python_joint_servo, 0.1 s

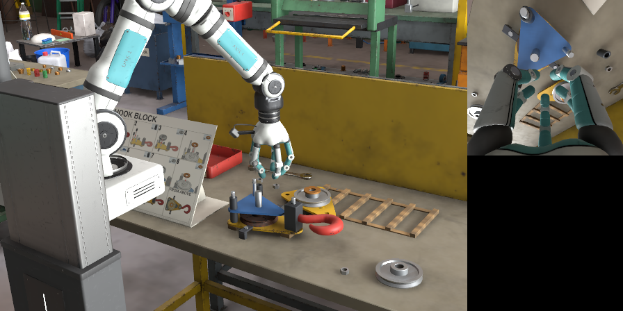R joints 28 21 116 1 42 -13, 473 -222 155, 1 0 -100, 96 -28 1, 40, tips 0 -28 146, 26 -9 147, 17 22 146, -16 22 147, -27 -9 146. Torso joints 697. Base. Camera -907 -1144 833, 74 57 -35, 59 -80 -4
arm.servo_j([0.496, 0.369, 2.031, 0.009, 0.731, -0.224])
arm.gripper.move(0.040)
arm.move_thumb(0.000, -0.028, 0.146)
arm.move_index(0.026, -0.009, 0.147)
arm.move_middle(0.017, 0.022, 0.146)
arm.move_ring(-0.016, 0.022, 0.147)
arm.move_little(-0.027, -0.009, 0.146)
torso.move(0.697)
base.move(0.000, 0.000, 0.000)

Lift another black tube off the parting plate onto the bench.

arm.servo_j([0.482, 0.226, 2.229, -0.005, 0.686, -0.184])
arm.move_thumb(0.000, -0.028, 0.147)
arm.move_middle(0.016, 0.023, 0.147)
arm.move_little(-0.026, -0.009, 0.146)
